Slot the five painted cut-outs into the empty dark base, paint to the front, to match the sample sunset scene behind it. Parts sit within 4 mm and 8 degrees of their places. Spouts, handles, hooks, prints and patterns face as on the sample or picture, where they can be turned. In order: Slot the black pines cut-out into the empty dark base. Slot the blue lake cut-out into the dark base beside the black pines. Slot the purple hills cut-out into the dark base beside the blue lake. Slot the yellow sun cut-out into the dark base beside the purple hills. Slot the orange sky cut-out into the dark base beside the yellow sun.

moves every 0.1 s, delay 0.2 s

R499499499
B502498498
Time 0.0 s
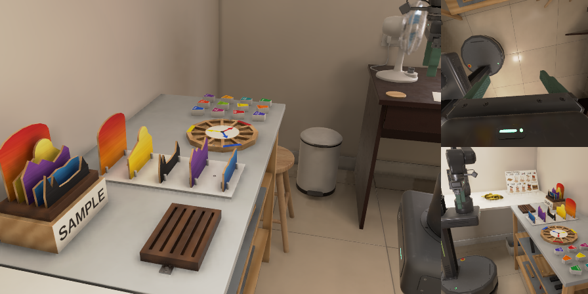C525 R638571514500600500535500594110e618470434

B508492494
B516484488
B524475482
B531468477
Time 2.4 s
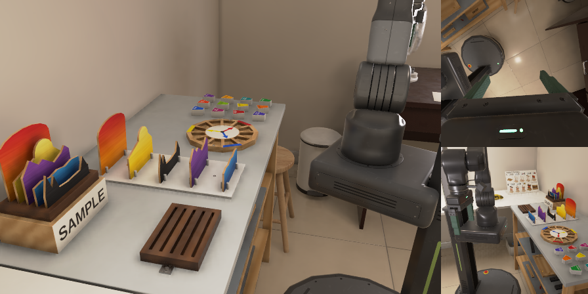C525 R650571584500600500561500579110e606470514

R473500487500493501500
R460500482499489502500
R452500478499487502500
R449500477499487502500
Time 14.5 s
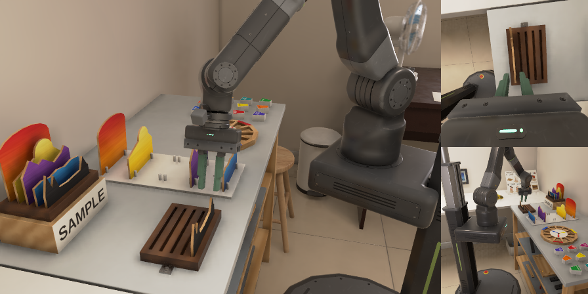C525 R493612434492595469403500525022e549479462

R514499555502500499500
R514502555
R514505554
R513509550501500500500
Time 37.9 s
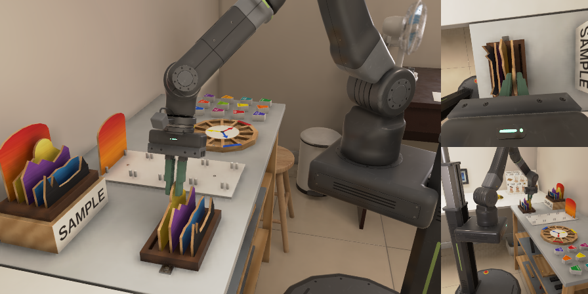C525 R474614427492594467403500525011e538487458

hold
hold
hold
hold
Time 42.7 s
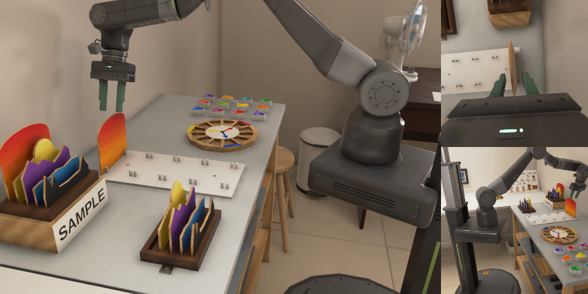C525 R423599507492593465403501525038e510509499

R501507498
R501502499
R502500500
R502499501500500500463
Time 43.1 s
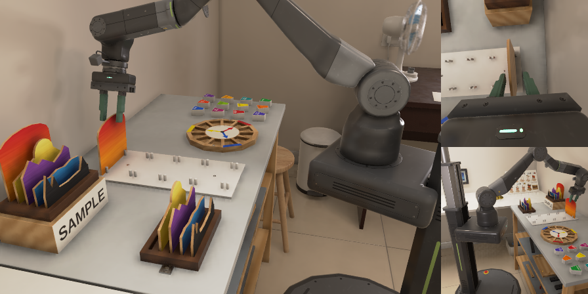C525 R423605506491593464403500524038e509511499

hold
R501499500
hold
hold
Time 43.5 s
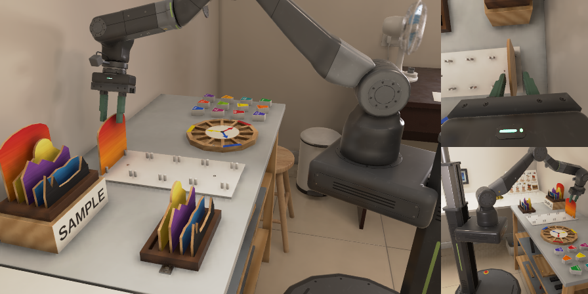C525 R423605506491593464403500524038e509512499

hold
hold
hold
R502488500
R504478499
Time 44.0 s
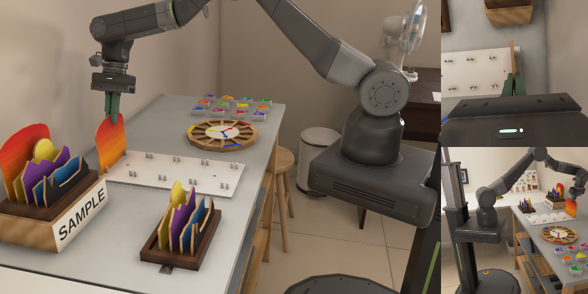C525 R423606506491593464403500524005e509512499

R515476492
R528481483
R536485475
R539489470
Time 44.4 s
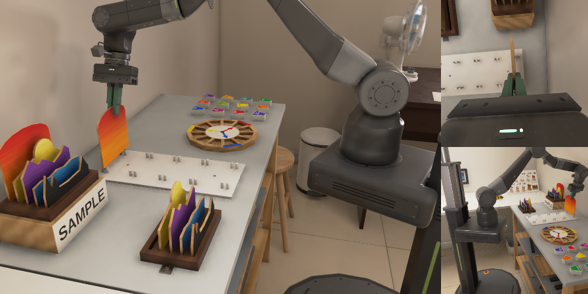C525 R427598504491593464403500524005e512507498

R538493467500500499500
R537494464
R534495462
R532496460
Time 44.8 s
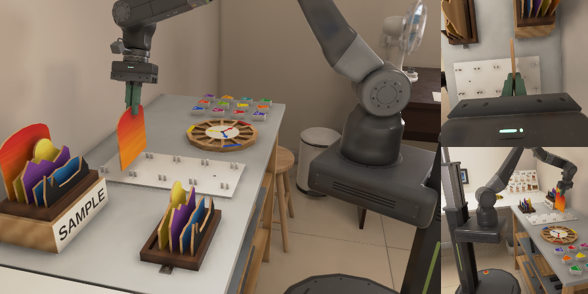C525 R443594491491593464403500524005e524493492

R530497459
R527498457
R524498456
R522499454
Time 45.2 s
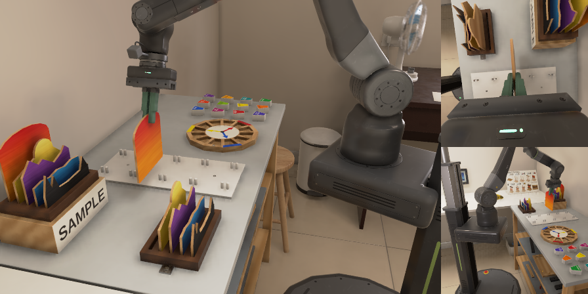C525 R458593471491593464403500524005e537483481

R520500453
R517501453
R513503452
R510505452499501499500
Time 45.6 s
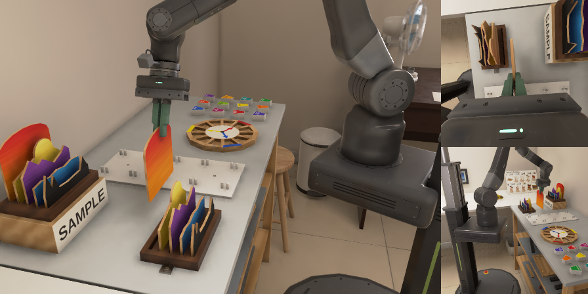C525 R465593453492593464403501524005e542480475

R506507457
R503508465
R502509476
R501509487
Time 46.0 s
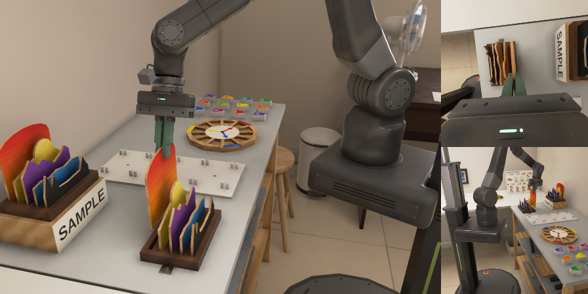C525 R469596433492593464403502525005e544481466

R501506495
hold
hold
hold
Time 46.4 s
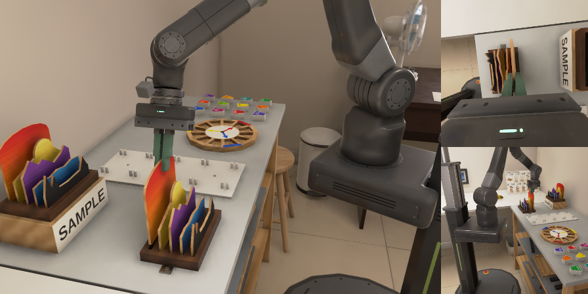C525 R469600427492593464403502525005e542483462

R500503501
R500507501500499501500
R500509501
R500509502
R499508502
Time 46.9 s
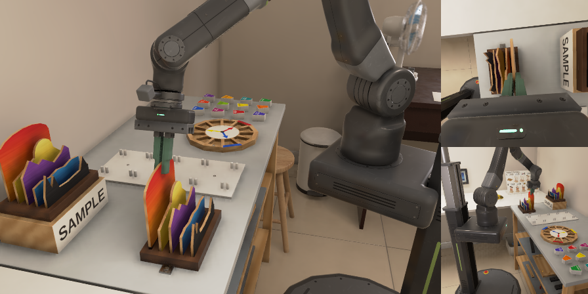C525 R469602428492593464403501524005e541483462

R499506501
hold
hold
hold
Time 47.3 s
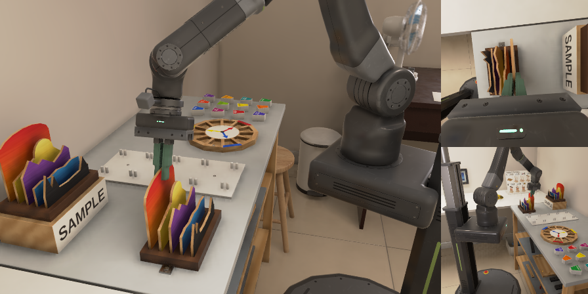C525 R468605428493593464403502524005e539485461

R500500501500500501518
hold
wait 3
R502499500
hold
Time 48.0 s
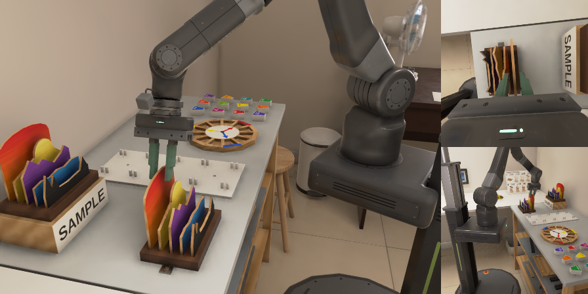C525 R468606428492593464403501524023e538485461

hold
hold
R501499500500500500478
hold
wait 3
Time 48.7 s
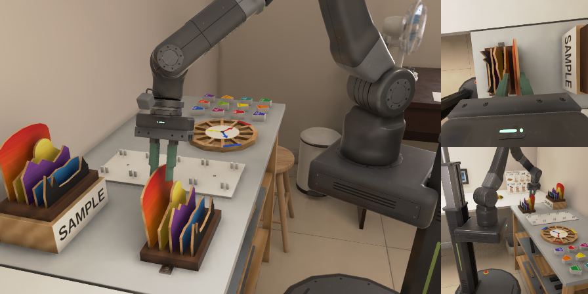C525 R468605428492593464403501524023e539485461

hold
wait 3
R500499501
hold
R499500501
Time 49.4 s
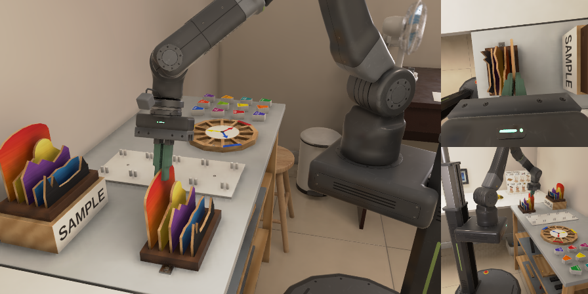C525 R468605428492593464403502524004e539485461

hold
hold
hold
R500500501501500501518
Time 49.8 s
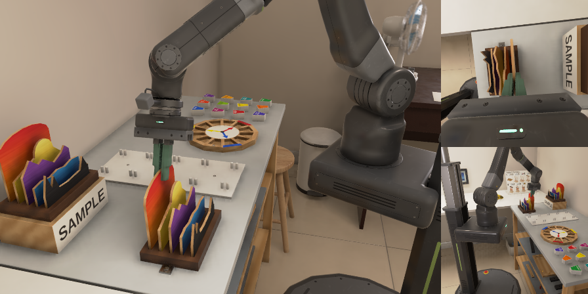C525 R468605428493593463403502524004e538485461

hold
hold
hold
hold
hold
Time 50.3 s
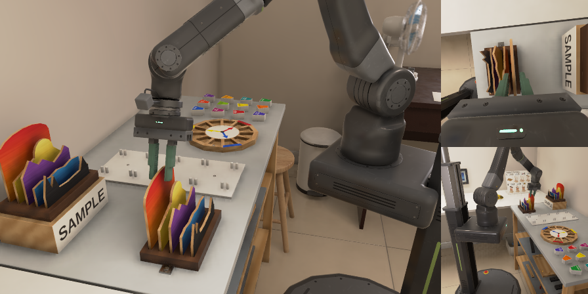C525 R468606428492593464403502524022e538485461

hold
hold
R501487500
R502474501499500500538
R506463505
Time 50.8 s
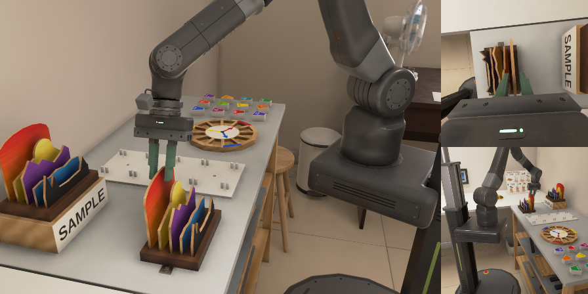C525 R468605428492593464403501524022e538485461

R511459511
R519462518
R524470524
R524480523
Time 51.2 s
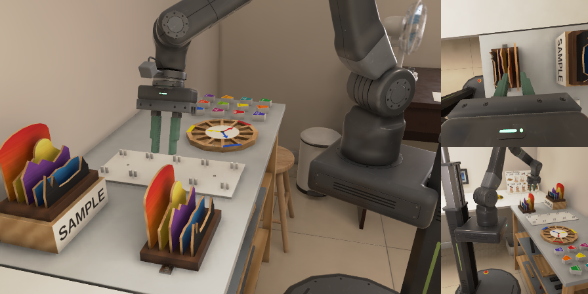C525 R471589431492593463403501524037e547479465

R520488519
R511495511
hold
R501500500
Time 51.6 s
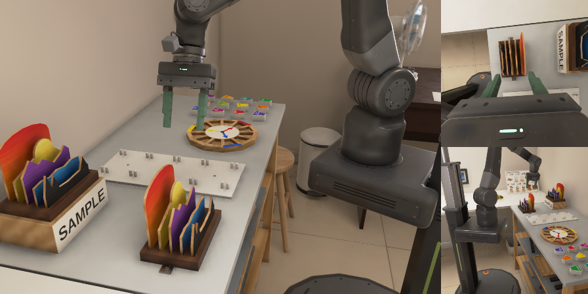C525 R480582440492593463403501525060e559473472

hold
hold
R501499501
hold
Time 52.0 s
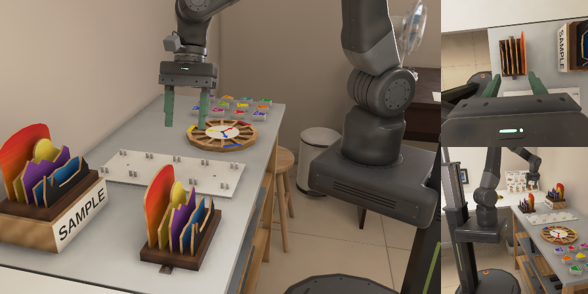C525 R480582440492593463403502524060e560472472

hold
hold
hold
hold
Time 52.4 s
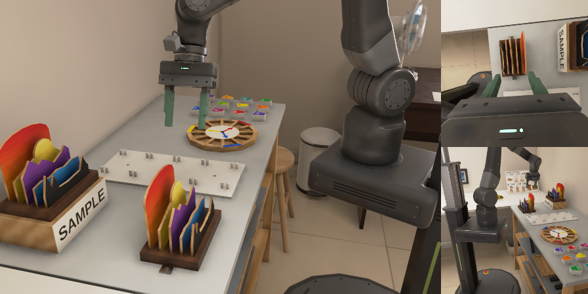C525 R480582440492593463403502524060e560472472

hold
hold
hold
hold
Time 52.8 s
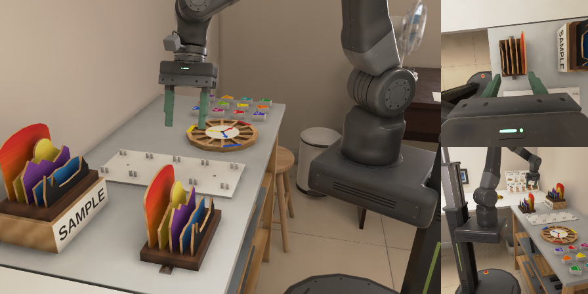C525 R480582440492593463403502524060e560472472

done
